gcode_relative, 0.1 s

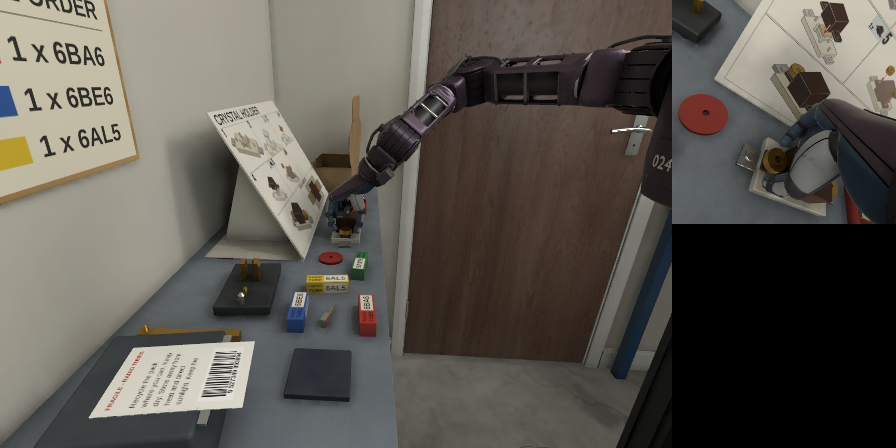R 547 -218 32, 0 0 -100, 98 -22 0, 21, tips 11 16 104, 13 62 105, 5 36 59, -8 34 51, -18 33 47. Base. Camera 511 456 310, 7 -93 -37, -100 -8 0

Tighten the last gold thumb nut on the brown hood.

G91 G1 X0.0 Y0.0 Z0.0 A0.0 B0.0 C0.0 S19.3
M100 (middle) 0.0 0.0 1.5
M100 (ring) 0.1 1.0 0.2
